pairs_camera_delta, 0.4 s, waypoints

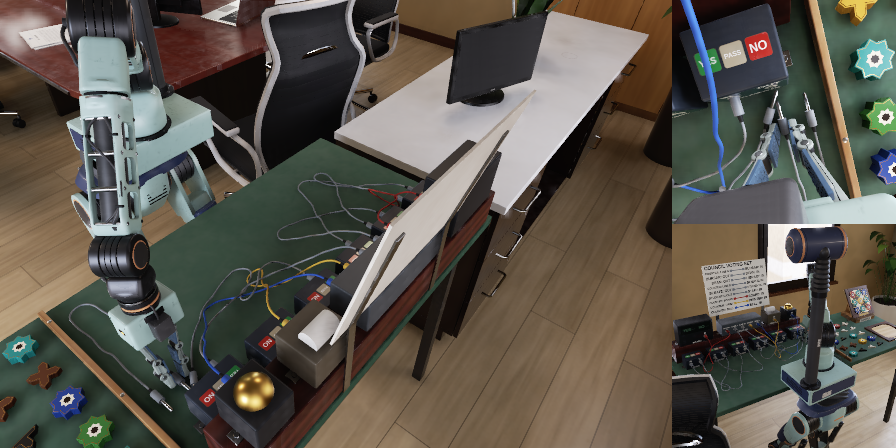R -301 274 889, 10 81 58, -62 50 -60, 18. Base. Camera 833, 3 -74 -67

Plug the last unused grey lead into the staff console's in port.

position x=-1 y=+0 z=+2 grip=-18 | base forward=+0 left=+0 turn_left=+0.0
